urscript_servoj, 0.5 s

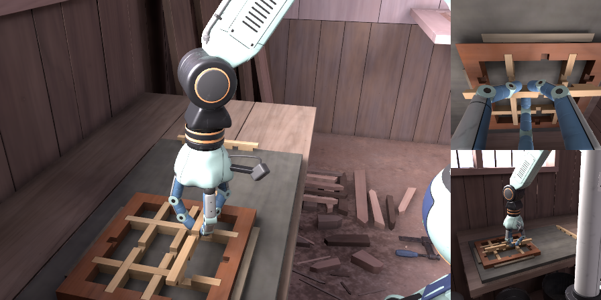R joints -41 37 101 -9 33 -30, 371 348 75, 3 4 -100, 21 98 4, 16, tips 0 -16 145, 12 5 146, -16 9 147. Torso joints 274. Base. Camera 31 815 505, 48 -75 -45, -84 -53 0
servoj([-0.7173, 0.6516, 1.7645, -0.1503, 0.5782, -0.5261])
rq_move(227)
set_thumb([0.000, -0.016, 0.145])
set_index([0.012, 0.005, 0.146])
set_middle([-0.016, 0.009, 0.147])
set_torso([0.274])
set_base([0.000, 0.000, 0.0000])

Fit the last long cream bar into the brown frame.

servoj([-0.7315, 0.6622, 1.7795, -0.1518, 0.5559, -0.5093])
rq_move(253)
set_thumb([0.000, -0.015, 0.145])
set_index([0.009, 0.005, 0.144])
set_middle([-0.010, 0.005, 0.145])
